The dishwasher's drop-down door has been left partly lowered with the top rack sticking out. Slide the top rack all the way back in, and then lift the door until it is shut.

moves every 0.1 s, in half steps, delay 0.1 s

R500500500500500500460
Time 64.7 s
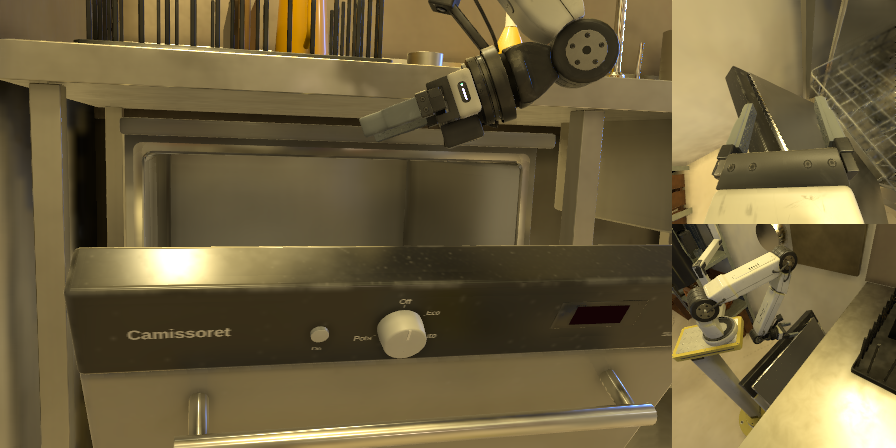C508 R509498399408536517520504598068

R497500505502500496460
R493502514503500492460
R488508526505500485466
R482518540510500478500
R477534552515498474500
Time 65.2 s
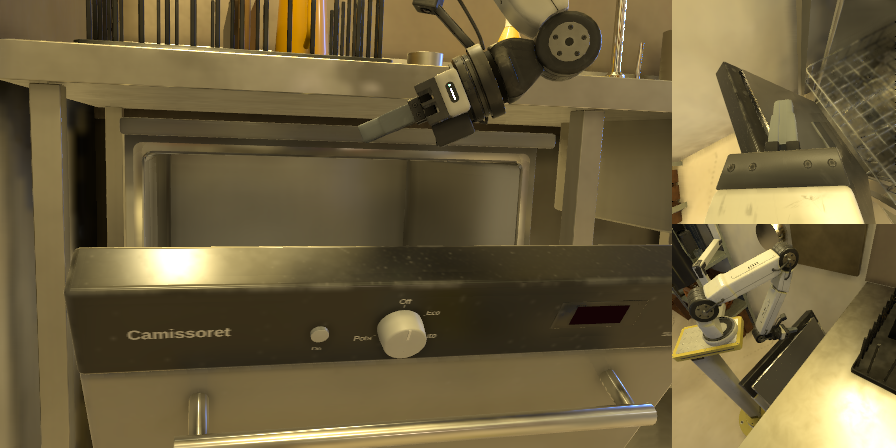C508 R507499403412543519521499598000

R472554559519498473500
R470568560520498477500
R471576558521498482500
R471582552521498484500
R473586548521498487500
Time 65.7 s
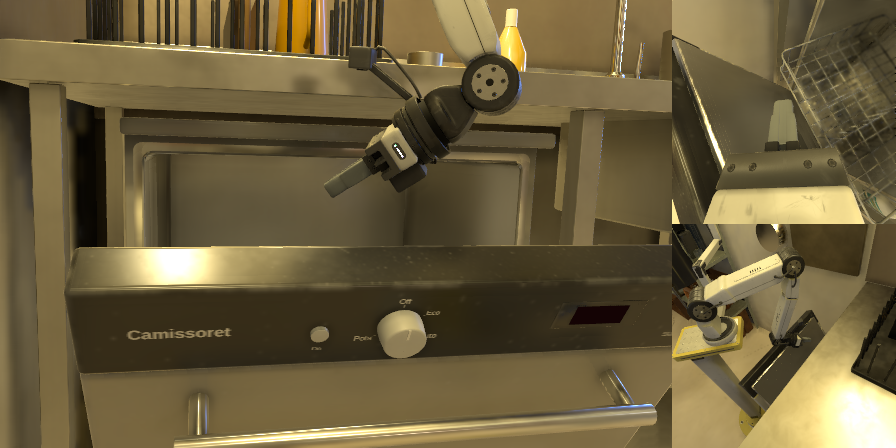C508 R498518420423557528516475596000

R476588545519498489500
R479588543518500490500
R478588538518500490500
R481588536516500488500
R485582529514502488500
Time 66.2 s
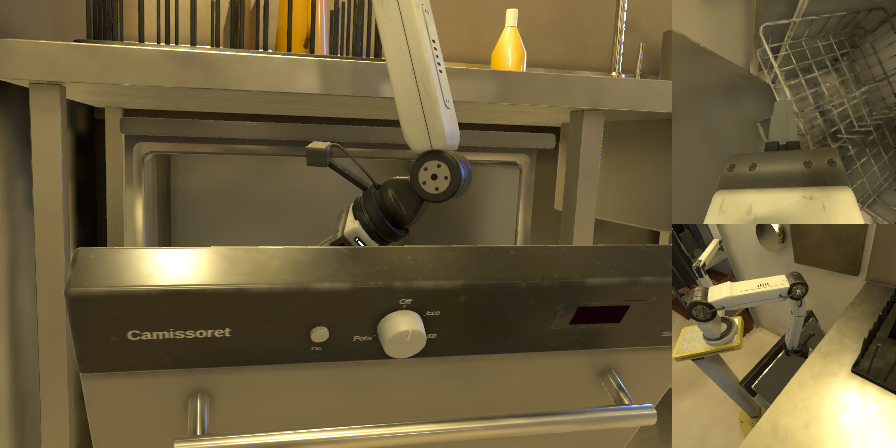C508 R492540430427558536512459591000

R489570521511504491500
R492556512508504493500
R497544505506504495500
R500528503505502496500
R500512503
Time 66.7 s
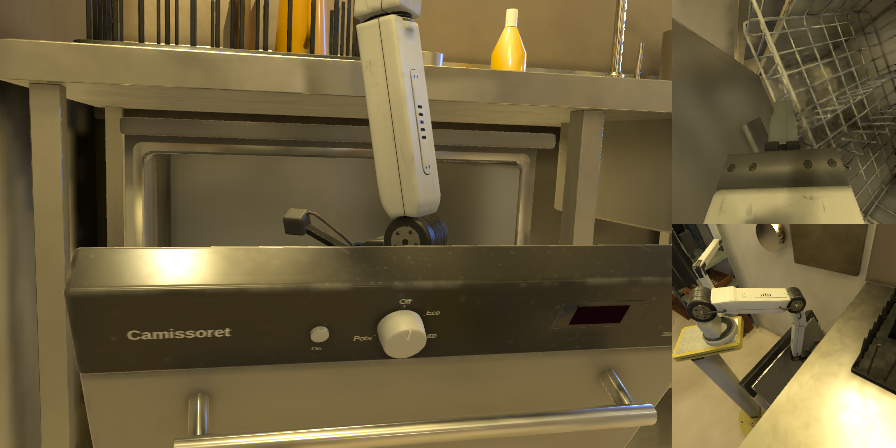C508 R490556434433560543512451586000

hold
hold
R500500500500502500500
R499510508502506499500
R497522518505508496500
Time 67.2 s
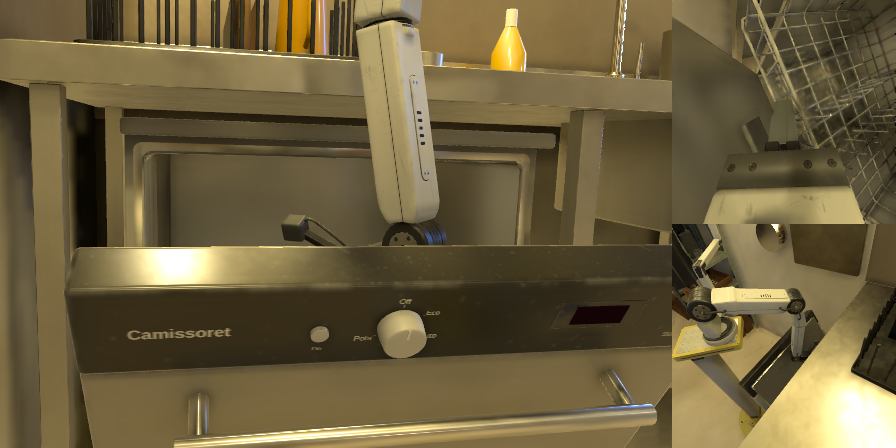C508 R490558435433560544512450586000

R494526529506510495500
R493524538507514496500
R491512556507518496500
R487502573510520494500
R485498583512520495500
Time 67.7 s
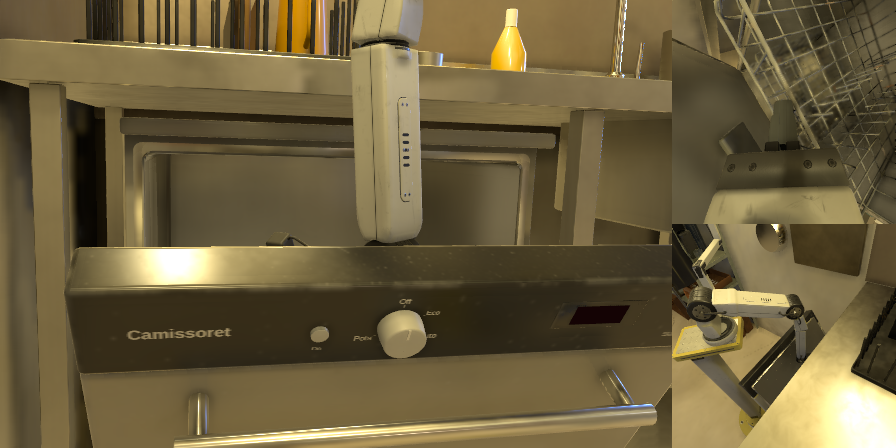C508 R488563446442559556521444580000

R486498581513522497500
R486498581513522497500
R486498578512522495500
R488500569510518496500
R491500550510512499500
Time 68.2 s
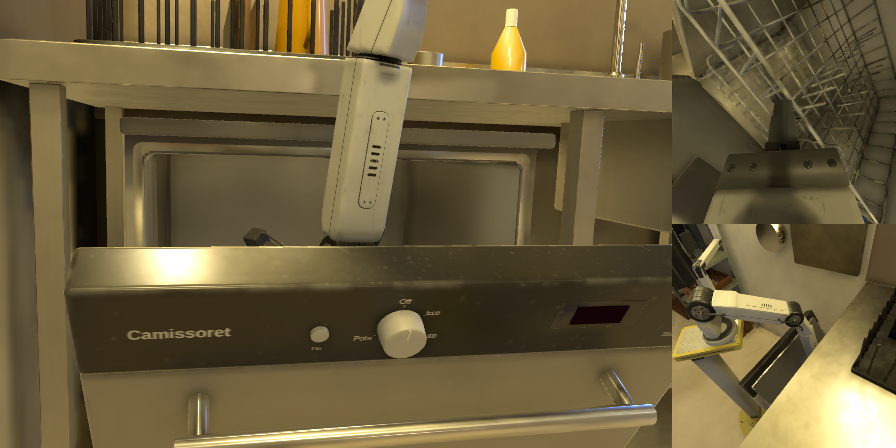C508 R483562469459553574534434567000

R495500536507510499500
R494498527507508499500
R494500524506506500500
R496500522503504500500
hold
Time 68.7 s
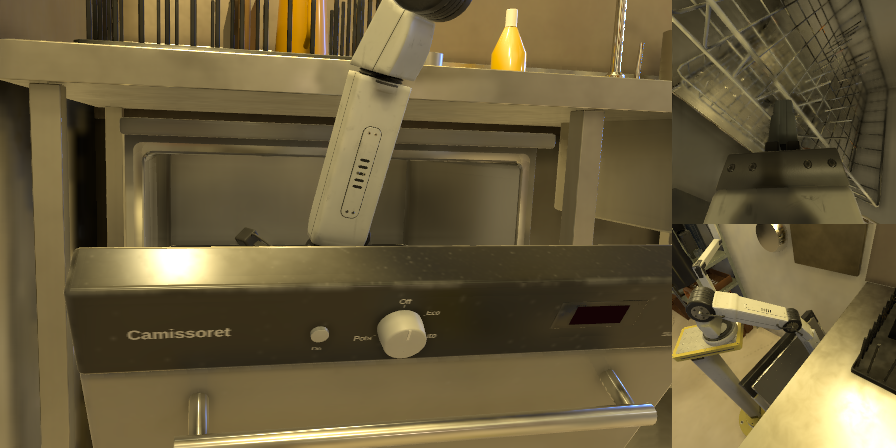C508 R482562476464549579538431561000

R498500513502502499500
hold
hold
R495492497500496497500
R489482478501490492500
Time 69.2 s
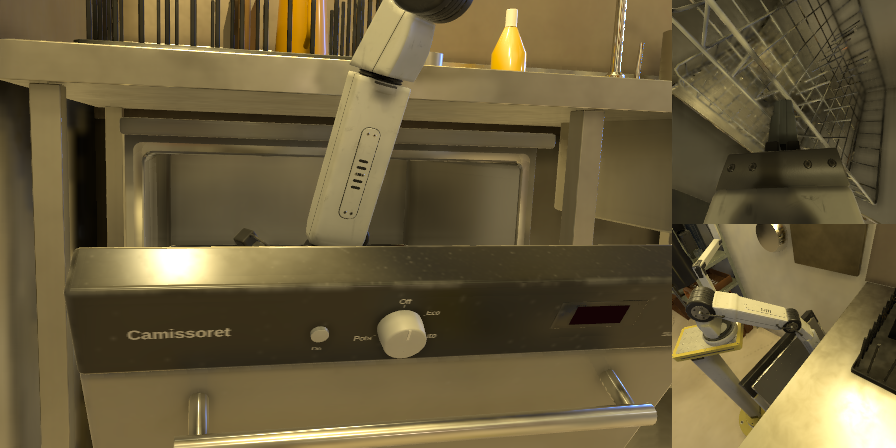C508 R482562476464549579537429561000

R484472448501482486500
R481460424503474482500
R482454412503470479500
R482450412504470480500
R482450412505470482500
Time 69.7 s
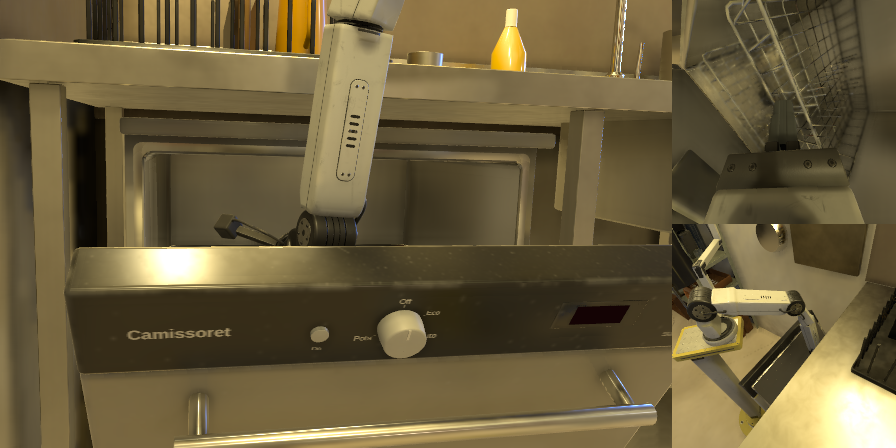C508 R478552459456554572513425564000

R482450409507468483500
R485448410508468482500
R485446413510468484500
R485446413511466485500
R486448411511466488500
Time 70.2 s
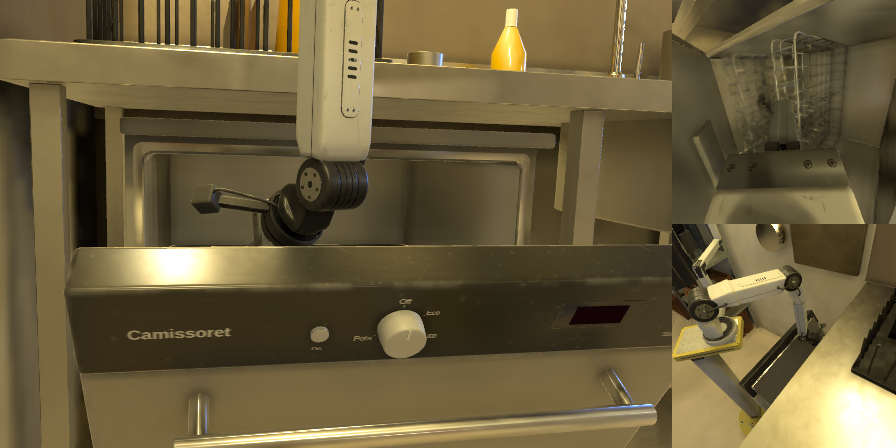C508 R473538435445556562482420557000

R487448413511468488500
R487448413512468489500
R487448413512468489500
R489448414512466489500
R490452413513466491500
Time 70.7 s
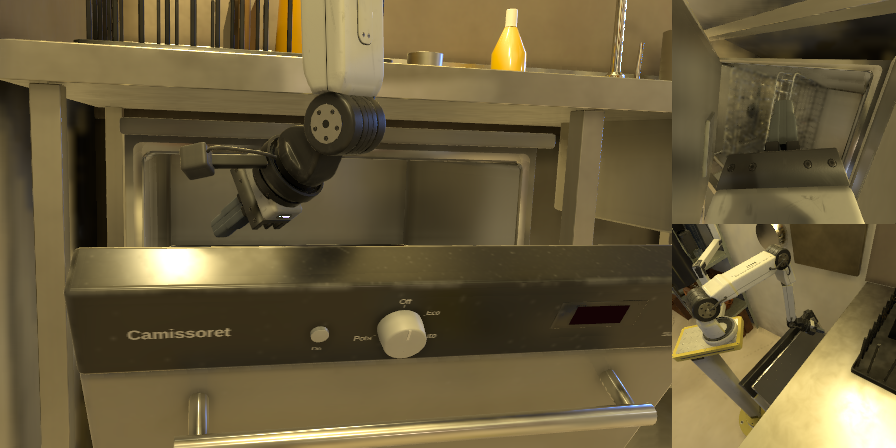C508 R470522409433557548456418537000

R490456410513466491500
R492456406513466491500
R494460405515468492500
R495472403515468492500
R495484400513466491500
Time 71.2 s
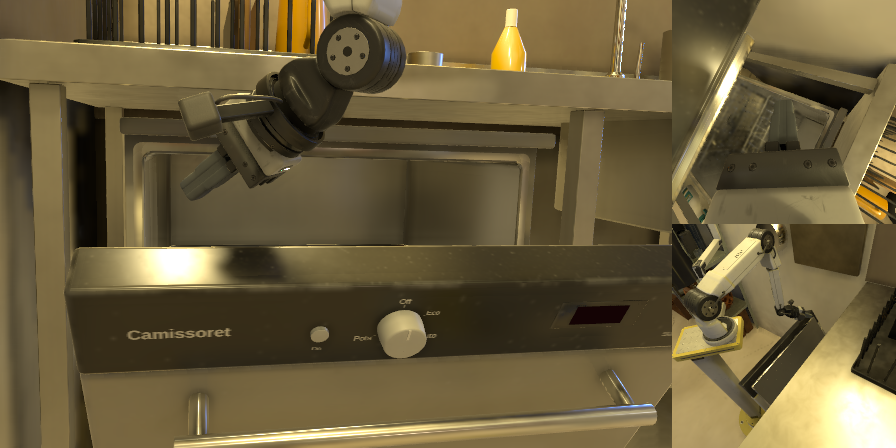C508 R468511383425557533442419509000

R496506398513466491500
R498528398513468491500
R502548402512470489500
R500560409514472488500
R496572435516478488500
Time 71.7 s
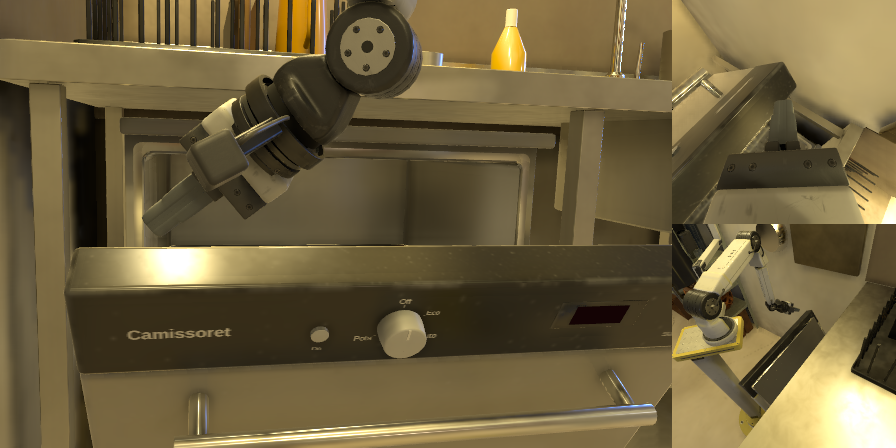C508 R468520356423561518436426481000

R494576460518486490500
R495566483515492492500
R498548494510494494500
R500526500
R500508500
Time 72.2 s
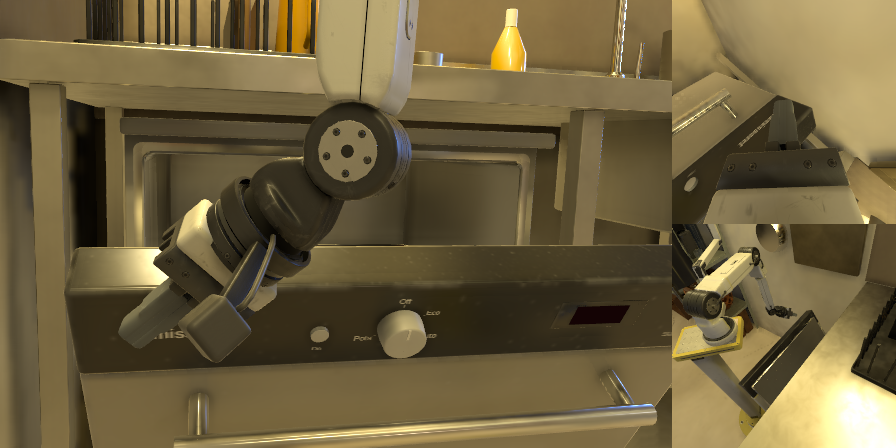C508 R467535351426564519433433467000

hold
hold
R498506510507504502500
R497514521511508504500
R496522532517514504500
R496524541521520503500
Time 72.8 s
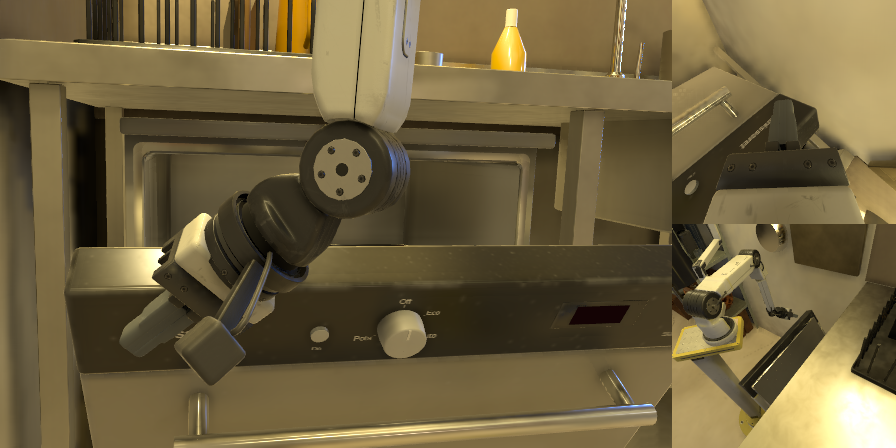C508 R467537354426562526433434466000

R496518541522524504500
R495510536520526504500
R496498535513526502500
R495486539507522502500
R489470552500518503500
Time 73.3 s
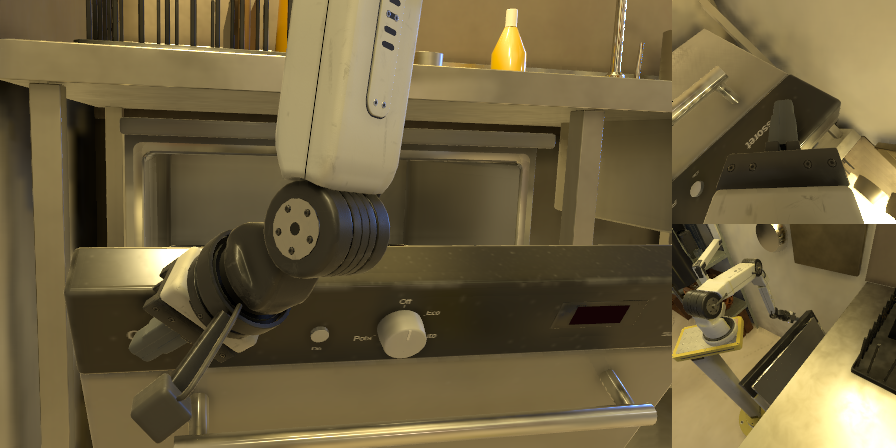C508 R465540363432554550428437471000

R485458568495518504500
R483450587492518507500
R482448595490518506500
R482450601488520508500
R482454601488522508500
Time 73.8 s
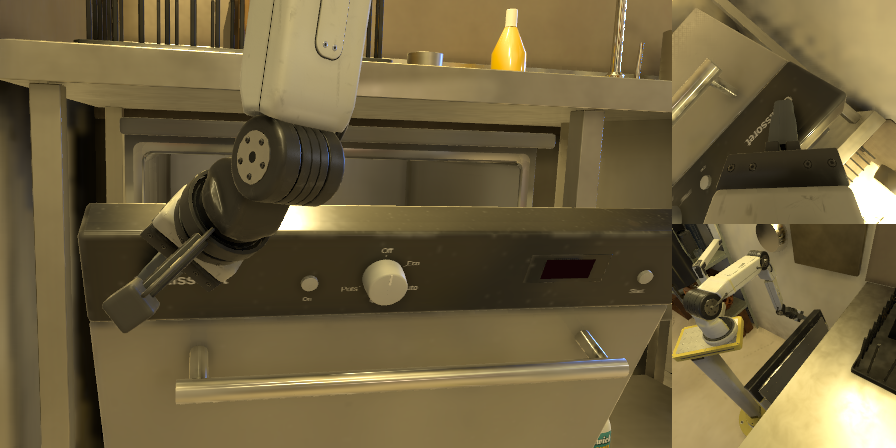C508 R462530381439555557427433485000

R485456601489524509500
R485460604491524511500
R486462605491524514500
R486466605490526516500
R484470607493526519500
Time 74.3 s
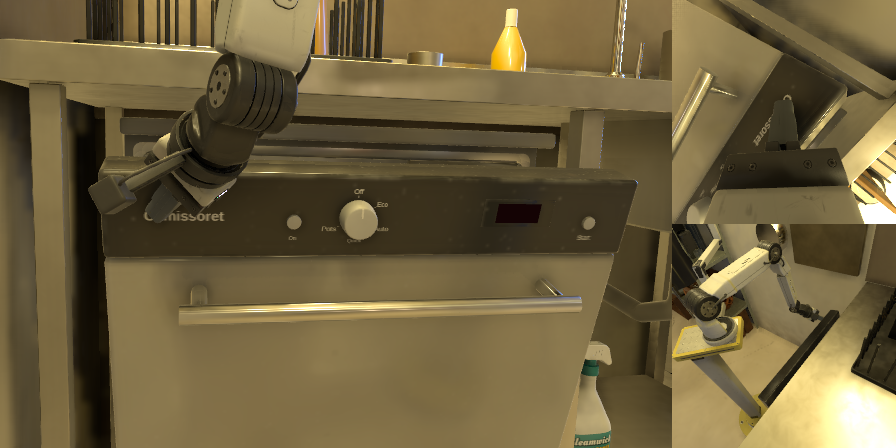C508 R456518409446556563433426509000

R483472608494524521500
R483476608495522525500
R483480602497522527500
R487486583498518523500
R491490563500514518500
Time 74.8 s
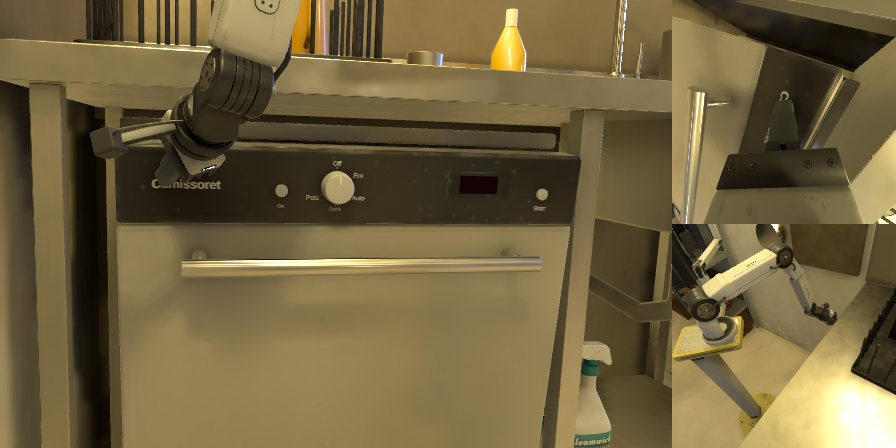C508 R450512436448549570453415524000

R494494548502510514500
R493496538501508513500
R492496531502506511500
R495496525502504509500
R498500515501502504500
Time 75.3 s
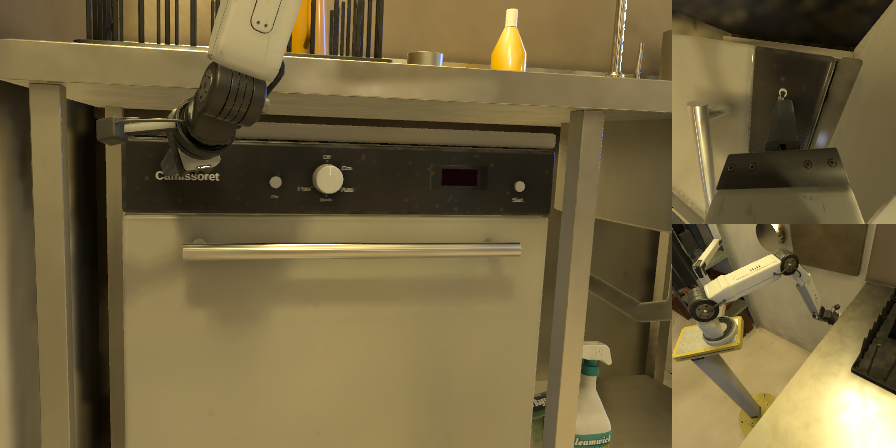C508 R448511446448542575465410526000

R499500508500502503500
hold
hold
R505498493
R511494477500500500540
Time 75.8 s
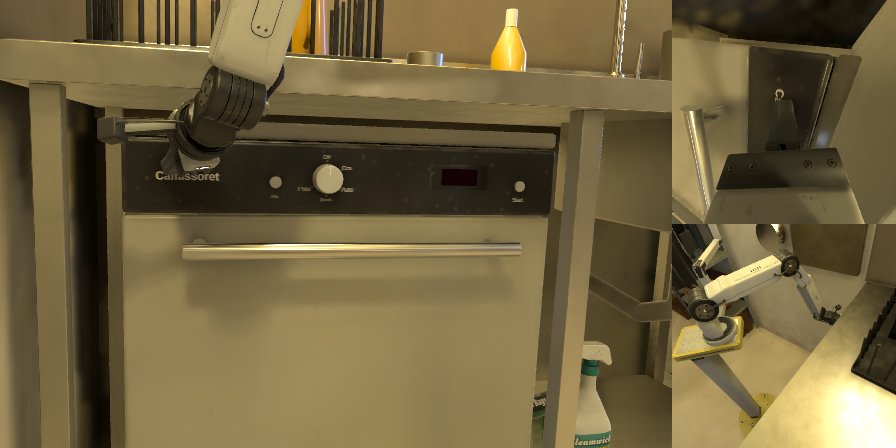C508 R448511447448541575467409526000

R519492446500500500540
R526488424500500500540
R528486417500500500540
R528486423500500500526
R521490439
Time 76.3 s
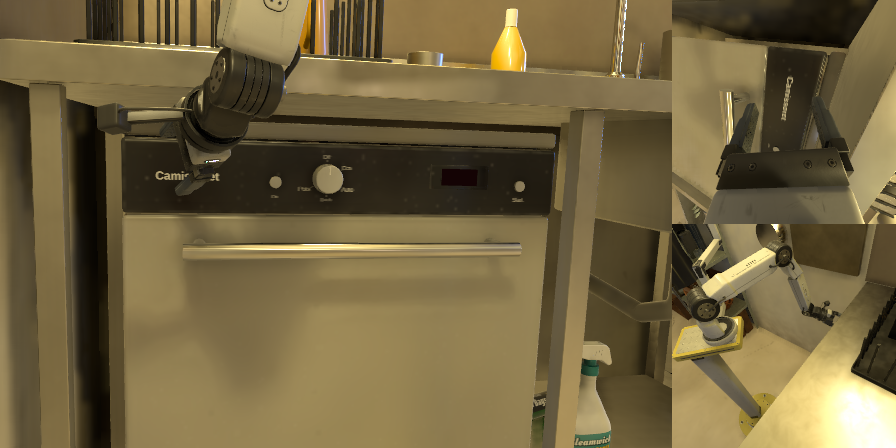C508 R455507428448540575468409526068

R514494458
R508498479
R502498493
hold
hold
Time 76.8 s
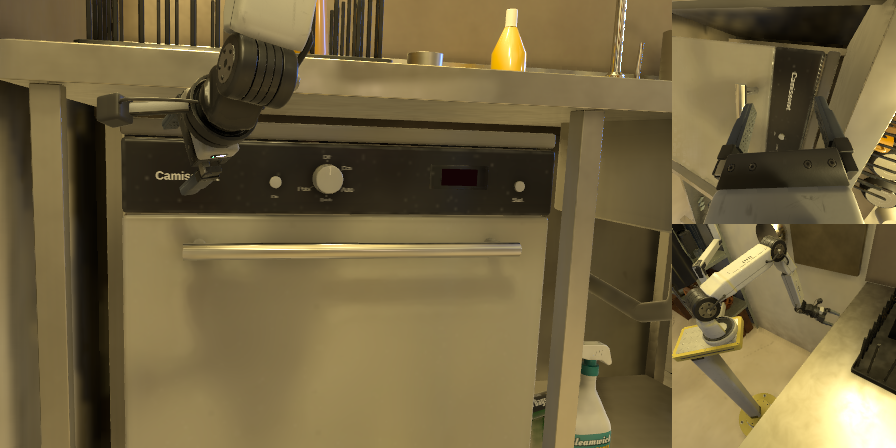C508 R457506423448540575468409526068

hold
hold
hold
hold
hold
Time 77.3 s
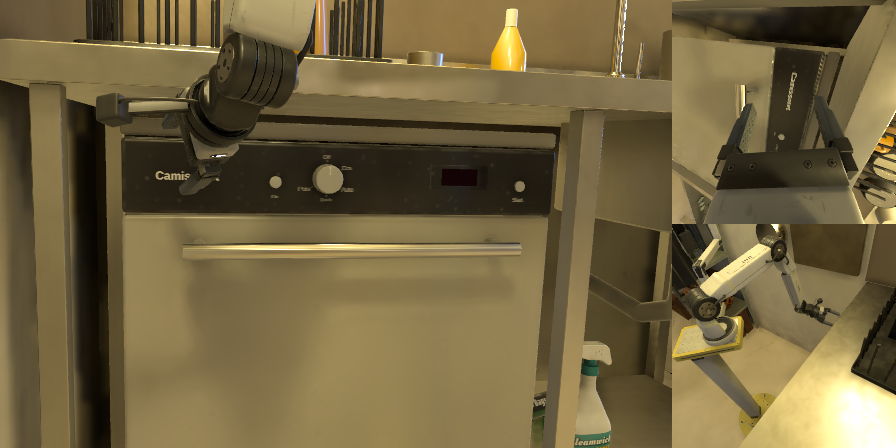C508 R457506423448540575468409526068

hold
hold
hold
hold
hold
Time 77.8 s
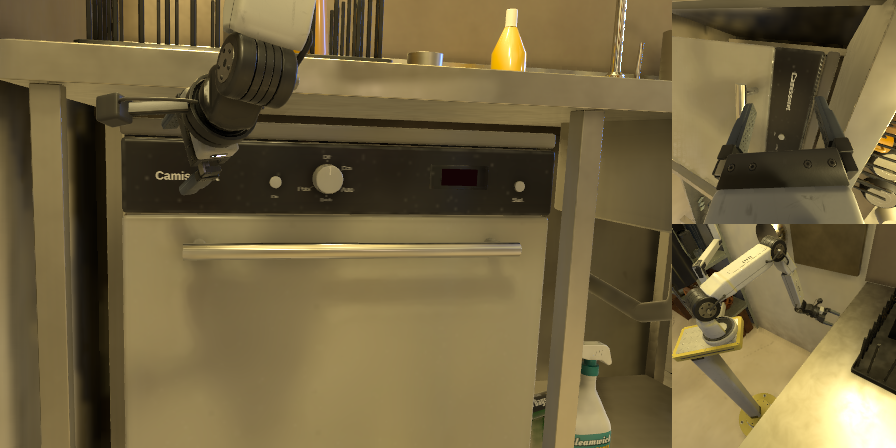C508 R457506423448540575468409526068

done
